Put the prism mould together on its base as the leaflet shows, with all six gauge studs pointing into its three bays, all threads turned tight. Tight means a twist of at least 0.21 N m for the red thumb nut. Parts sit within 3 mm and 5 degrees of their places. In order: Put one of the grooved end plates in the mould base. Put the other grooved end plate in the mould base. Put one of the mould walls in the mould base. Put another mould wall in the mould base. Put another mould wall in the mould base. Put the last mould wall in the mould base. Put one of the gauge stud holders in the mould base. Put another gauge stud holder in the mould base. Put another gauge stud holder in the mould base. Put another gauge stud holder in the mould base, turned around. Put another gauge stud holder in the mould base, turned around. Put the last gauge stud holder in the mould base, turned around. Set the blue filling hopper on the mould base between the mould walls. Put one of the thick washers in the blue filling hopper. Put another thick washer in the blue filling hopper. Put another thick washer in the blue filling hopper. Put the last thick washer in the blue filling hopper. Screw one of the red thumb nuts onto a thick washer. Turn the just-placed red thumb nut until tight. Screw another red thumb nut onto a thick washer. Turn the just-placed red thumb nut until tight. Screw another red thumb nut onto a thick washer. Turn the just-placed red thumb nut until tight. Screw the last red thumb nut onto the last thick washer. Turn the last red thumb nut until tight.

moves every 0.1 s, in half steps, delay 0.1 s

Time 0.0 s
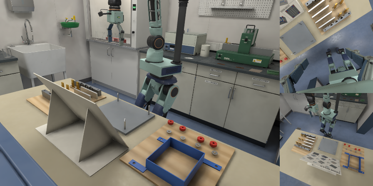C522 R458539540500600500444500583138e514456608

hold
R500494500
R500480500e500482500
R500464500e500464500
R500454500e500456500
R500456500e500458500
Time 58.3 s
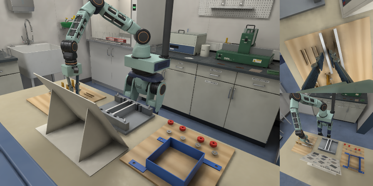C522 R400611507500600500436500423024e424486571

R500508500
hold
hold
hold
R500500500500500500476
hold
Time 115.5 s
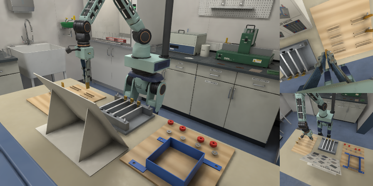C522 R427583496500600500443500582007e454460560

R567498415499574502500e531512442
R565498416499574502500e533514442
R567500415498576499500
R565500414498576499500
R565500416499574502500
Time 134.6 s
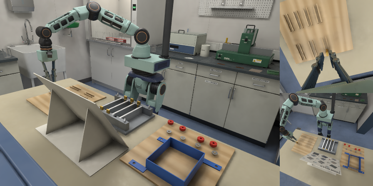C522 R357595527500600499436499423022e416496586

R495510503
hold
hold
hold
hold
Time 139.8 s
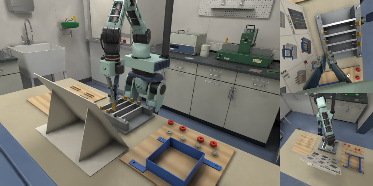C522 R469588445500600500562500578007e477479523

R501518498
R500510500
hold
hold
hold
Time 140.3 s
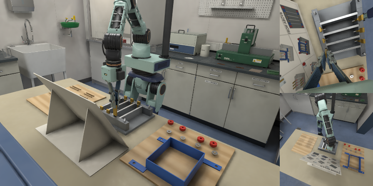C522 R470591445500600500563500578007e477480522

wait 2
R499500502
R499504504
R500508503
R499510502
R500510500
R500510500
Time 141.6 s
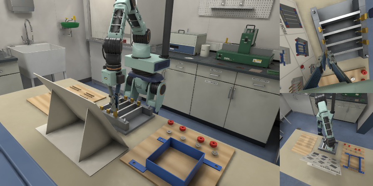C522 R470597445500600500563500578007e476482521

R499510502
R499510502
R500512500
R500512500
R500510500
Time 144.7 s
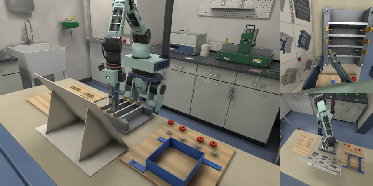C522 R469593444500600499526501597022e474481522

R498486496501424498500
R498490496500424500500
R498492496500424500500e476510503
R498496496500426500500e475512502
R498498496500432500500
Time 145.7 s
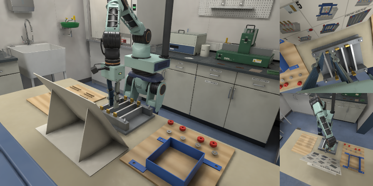C522 R469590443500600500424500565022e466485523

R500500500500492500500
hold
hold
B500501500
B500505500
B500510500
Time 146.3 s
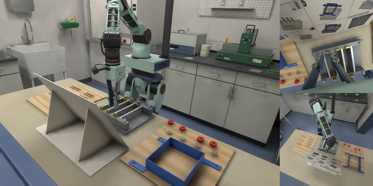C522 R469590442500600500422500563022e466485523

B500515500
B499519501
B499523501
B500527501
B500530500
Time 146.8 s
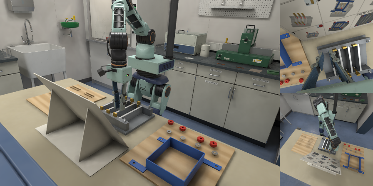C522 R479590435500600500422500562022e475485516

B499533500
B499535501
B499536501
B500537501
B500536501
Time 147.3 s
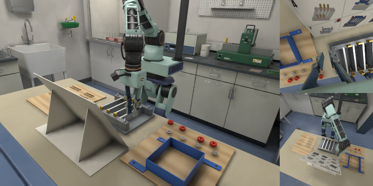C522 R494590423500600500422500562022e490485504

B499535501
B499533500
B499530500
B500528501
B500525501
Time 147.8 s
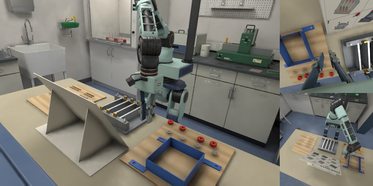C522 R509590413500600500422500562022e505485493

B500520500
B499515500
B499510500
B500505500
hold
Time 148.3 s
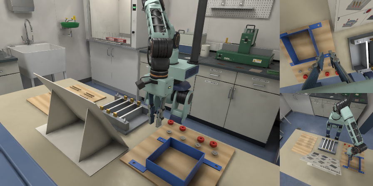C522 R515590408500600500422500562022e511485488

hold
hold
hold
hold
hold
R504510483499500502497
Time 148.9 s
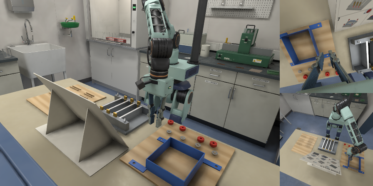C522 R515590408500600500422500562022e511485489

R511522462497500503500
R516534448496500505500
R514536444493500505500
R512528452493500505500
R509520465
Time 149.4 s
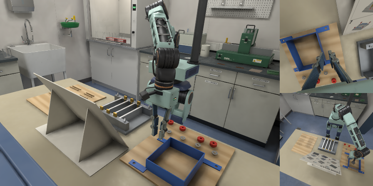C522 R518597396497600496422500562019e516496480

R505512478496500502500
R502508489
R502502494
hold
hold
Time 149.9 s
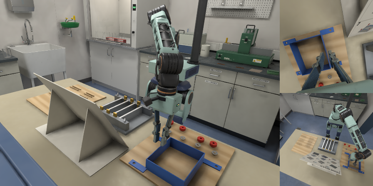C522 R519599392496600495422500562019e518499478

hold
hold
R501518498
R503536497499500502500
R503546497
R501546498
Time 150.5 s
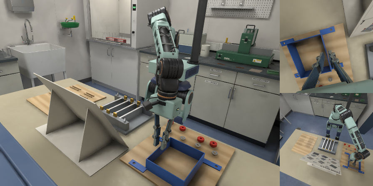C522 R519607392495600494422500562019e518502477

R497540500
R497532500
R500520500
R502512501
R500506500
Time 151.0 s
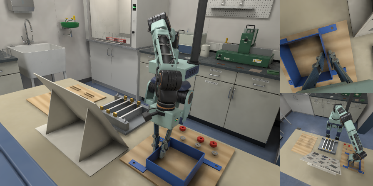C522 R519613392495600494422500562019e518506475

R500502500
hold
hold
R500500500500500500481
hold
hold
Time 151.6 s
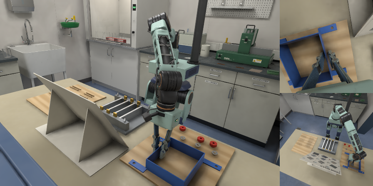C522 R519614392495600494422500562011e518506475

hold
hold
hold
R500488500
R500468500
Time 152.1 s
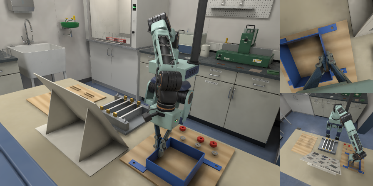C522 R519614392495600494422500562002e518506475

R500446500
R501434498
R502426504e493458520
R503422518e488446526
R505438549
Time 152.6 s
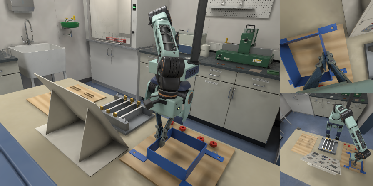C522 R520598393495600494422499562002e518495480

R508466592
R502490620500500497500
R489496630
R473498630
R458498622
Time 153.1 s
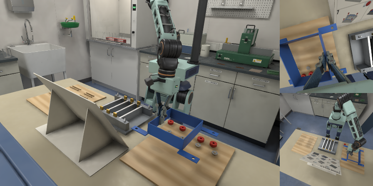C522 R519591421495600493421501562002e513470500

R443500615503502497500
R429498608e467462575
R418498601e464472572
R408500595
R402500587
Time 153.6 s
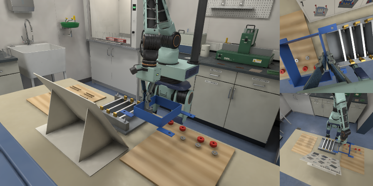C522 R501591451496600493422501562002e506459520

R397498580498502499500
R396498575
R394498575
R406500567501502498500e460506550
R426500552
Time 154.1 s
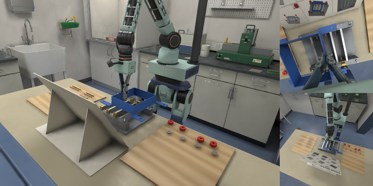C522 R472591473497600493422502563002e496459535

R443504538
R464508524
R477512515
R489510506
R496506502
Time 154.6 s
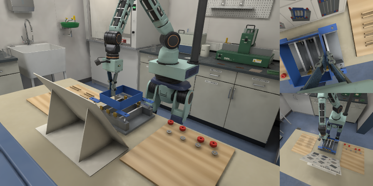C522 R460594481497600494423501563002e492461539

hold
R500500500498500499500
hold
R502498501
hold
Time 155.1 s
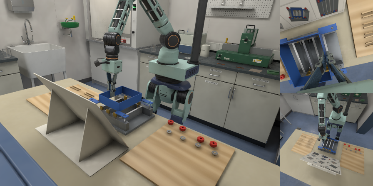C522 R460595481497600493423502563002e491461539

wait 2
R500500500
R500502500
R500506500
R502508501
R502510501
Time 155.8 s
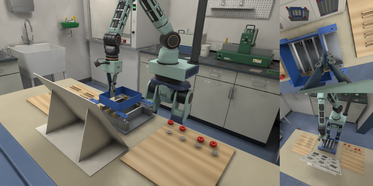C522 R460596481497600493423502563002e491461538

R500510500
R500510500
R500508500
R502508501
R502510501
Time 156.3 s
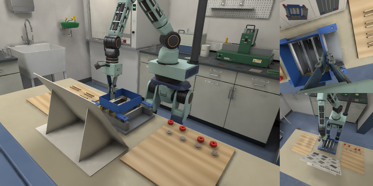C522 R460599482497600493423502563002e489463537

R501510498498498499500
R500510500
R499508502
R500508500
R500506500
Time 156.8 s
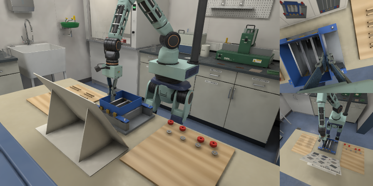C522 R460602482497600493422502563002e488464536

R500504500
hold
hold
hold
R500502500500500500514
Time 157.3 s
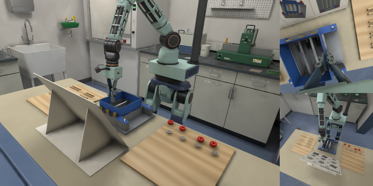C522 R460603482497600493422502563002e488465535

hold
hold
hold
hold
hold
R500480500501500498516
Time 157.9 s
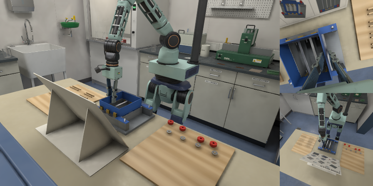C522 R460603482497600493422502563020e488465535

R504456498
R512430492
R531420479
R562442456
R590478438503500500500e533490468
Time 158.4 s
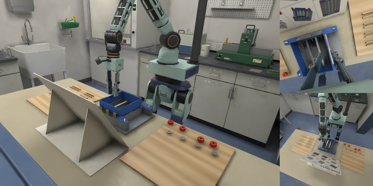C522 R465588478497600493422502563036e498457538

R602498427504500498500
R604502428
R604500428503500497500
R602500427
R604500425501500498500
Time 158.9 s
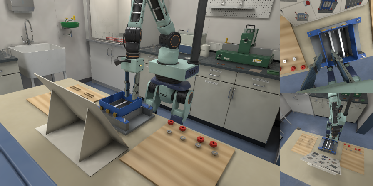C522 R496587456498600496422501563036e505458523

R604500428501500498500
R604500428501500498500e524522441
R600502430501500498500e522528440
R597510430501500498500
R587522438501500498500
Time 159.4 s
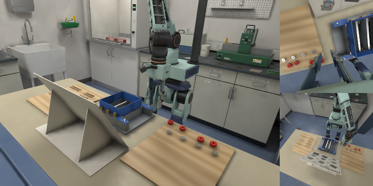C522 R521587438499600499423500563036e513465506

R563544457
R536562476
R516568487
R504562495
R500550500
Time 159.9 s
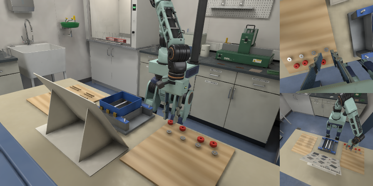C522 R534601429499600500423500563036e517475493

R499536502
R499522502
R500514500
hold
hold
